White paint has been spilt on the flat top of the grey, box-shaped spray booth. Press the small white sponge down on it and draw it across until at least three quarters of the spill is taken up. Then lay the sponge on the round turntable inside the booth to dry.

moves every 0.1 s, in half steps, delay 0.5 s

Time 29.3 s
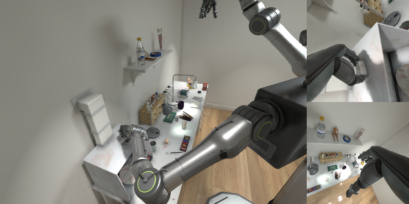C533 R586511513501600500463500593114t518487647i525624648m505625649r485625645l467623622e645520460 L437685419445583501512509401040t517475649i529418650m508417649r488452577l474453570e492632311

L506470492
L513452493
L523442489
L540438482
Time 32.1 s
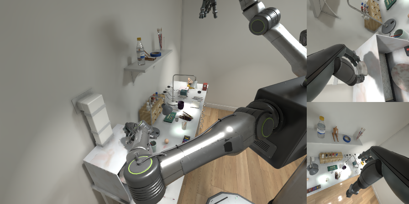C533 R586511513501600500463500593114t518487647i525624648m505625649r485625645l467623622e645520460 L449672410445583501511509401040t517475649i529418650m508417649r488452577l474453570e489602302

L577592450502494501500
L556604457502494501500
L535614466502492501500
L520624474500492500500
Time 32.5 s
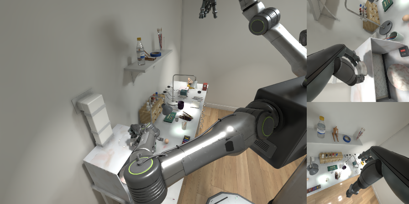C533 R586511513501600500463500593114t518487647i525624648m505625649r485625645l467623622e645520460 L460675406444583500513509401039t517475649i529418650m508417649r488452577l474453570e490602299

L504632484500492500500
L487638491500492500500
L468638501500490500500
L448634509500488500500
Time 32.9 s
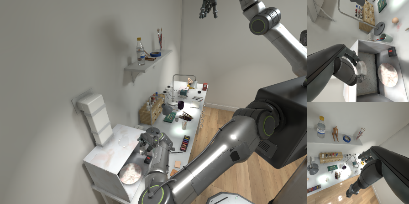C533 R586511513501600500463500593114t518487647i525624648m505625649r485625645l467623622e645520460 L473687398443582499516510402039t517475649i529418650m508417649r488452577l474453570e501625289

L426622521500488500500
L409608528500488500500
L395594534500488500500
L390582536501488498500
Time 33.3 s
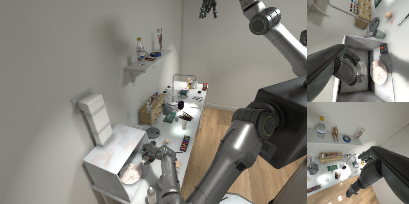C533 R586511513501600500463500593114t518487647i525624648m505625649r485625645l467623622e645520460 L473708395443582497520510403039t517475649i529418650m508417649r488452577l474453570e518652287

L393572533501488498500
L408568530501488498500
L431564521499490497500
L460560513
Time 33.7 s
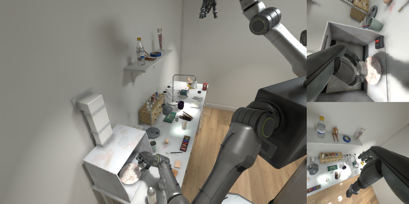C533 R586511513501600500463500593114t518487647i525624648m505625649r485625645l467623622e645520460 L463728397443582493527510404039t517475649i529418650m508417649r488452577l474453570e526667297

L479550505501494498500
L493536501
L498520499
L501510498
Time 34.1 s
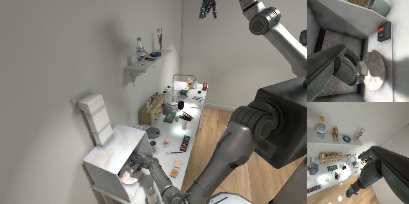C533 R586511513501600500463500593114t518487647i525624648m505625649r485625645l467623622e645520460 L447742402445583489533509406039t517475649i529418650m508417649r488452577l474453570e523674312

hold
hold
hold
hold
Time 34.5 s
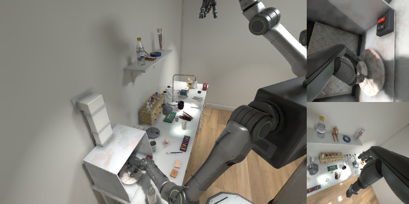C533 R586511513501600500463500593114t518487647i525624648m505625649r485625645l467623622e645520460 L441751404447584487536508407039t517475649i529418650m508417649r488452577l474453570e523677321

hold
L500496500
hold
hold
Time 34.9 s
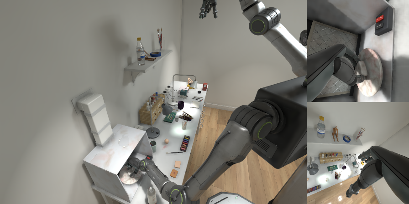C533 R586511513501600500463500593114t518487647i525624648m505625649r485625645l467623622e645520460 L441753404447584487537509407040t517475649i529418650m508417649r488452577l474453570e523678321

hold
hold
Lt501500500i500498500m500496501r500500501
Lt501509500i500488500m500487501
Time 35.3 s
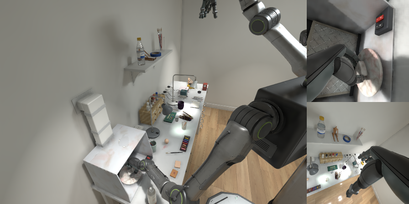C533 R586511513501600500463500593114t518487647i525624648m505625649r485625645l467623622e645520460 L441753404447584487537509407040t517475649i529418650m508417649r488452577l474453570e523678322

Lt501515500i500482500m500482500l501501501
Lt501514499i499483499m500485499
Li499490499
Lt500504499i500497499
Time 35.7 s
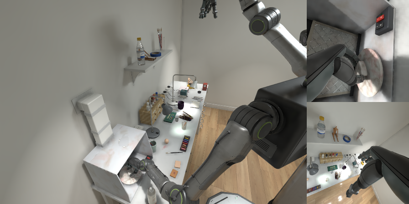C533 R586511513501600500463500593114t518487647i525624648m505625649r485625645l467623622e645520460 L441753404447584487537509407040t517475649i529418650m508417649r488452577l474453570e523678322

Lt500501500
hold
L507484499
L513468496
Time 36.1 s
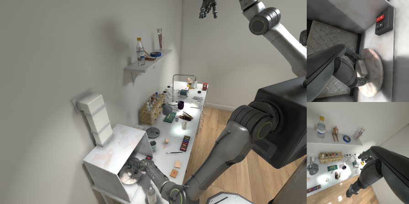C533 R586511513501600500463500593114t518487647i525624648m505625649r485625645l467623622e645520460 L441753404447584487537509407070t518488649i529400650m508400650r489452578l475454571e523678322

L531448487
L553436475
L582434463
L604436454
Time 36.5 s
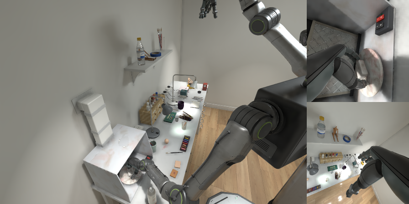C533 R586511513501600500463500593114t518487647i525624648m505625649r485625645l467623622e645520460 L441753404447584487537509407077t518492648i528397649m508397649r489452578l475454571e523678322

L617446447
L622456446
L610468451
L591478459
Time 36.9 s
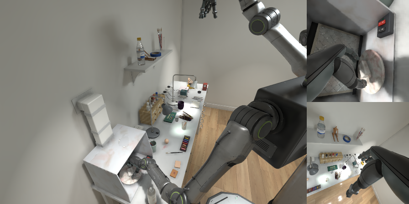C533 R586511513501600500463500593114t518487647i525624648m505625649r485625645l467623622e645520460 L444747403447584487537509407077t518492648i528397649m508397649r489452578l475454571e523676316

L561486473
hold
hold
hold
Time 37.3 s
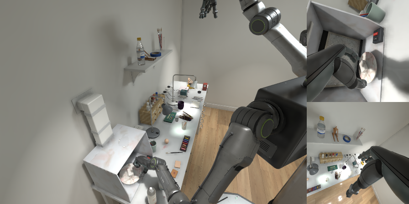C533 R586511513501600500463500593114t518487647i525624648m505625649r485625645l467623622e645520460 L461738395446583487537509407077t518492648i528397649m508397649r489452578l475454571e530673301

hold
hold
hold
hold
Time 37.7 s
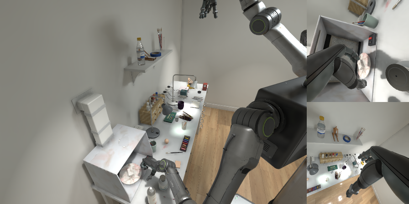C533 R586511513501600500463500593114t518487647i525624648m505625649r485625645l467623622e645520460 L472735390446583487537509407077t518492648i528397649m508397649r489452578l475454571e537673294

R506500496 L503498499
L504500500
hold
hold
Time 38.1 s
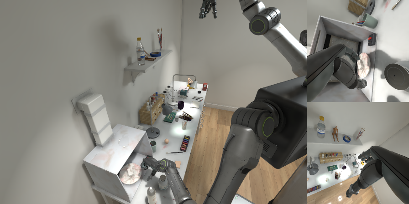C533 R586511513501600500463500593114t518487647i525624648m505625649r485625645l467623622e645520460 L473735390447584487537509407077t518492648i528397649m508397649r489452578l475454571e537673294

hold
hold
hold
hold
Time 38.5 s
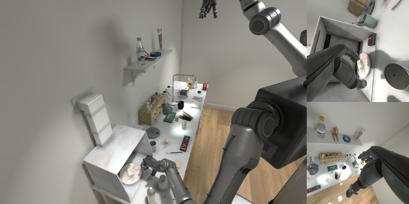C533 R586511513501600500463500593114t518487647i525624648m505625649r485625645l467623622e645520460 L473735390447584487537509407077t518492648i528397649m508397649r489452578l475454571e537673294

hold
hold
hold
hold
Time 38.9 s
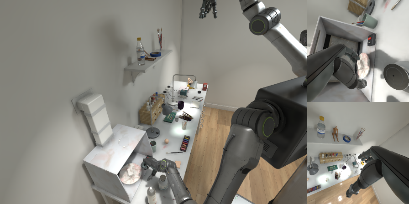C533 R586511513501600500463500593114t518487647i525624648m505625649r485625645l467623622e645520460 L473736390447584487537509407077t518492648i528397649m508397649r489452578l475454571e537674294

hold
hold
hold
hold
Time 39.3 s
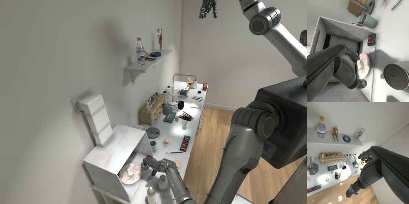C533 R586511513501600500463500593114t518487647i525624648m505625649r485625645l467623622e645520460 L473736390447584487537509407077t518492648i528397649m508397649r489452578l475454571e537674294

hold
hold
hold
hold
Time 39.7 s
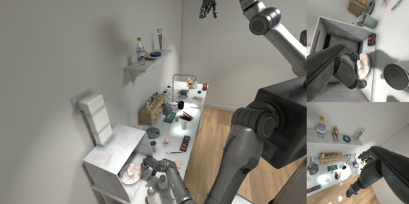C533 R586511513501600500463500593114t518487647i525624648m505625649r485625645l467623622e645520460 L473736390447584487537509407077t518492648i528397649m508397649r489452578l475454571e537674294

hold
hold
hold
hold
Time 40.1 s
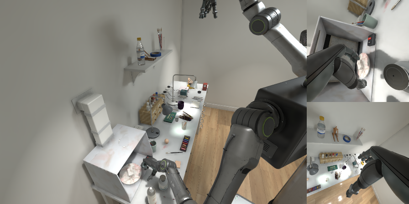C533 R586511513501600500463500593114t518487647i525624648m505625649r485625645l467623622e645520460 L473736390447584487537509407077t518492648i528397649m508397649r489452578l475454571e537674294

done
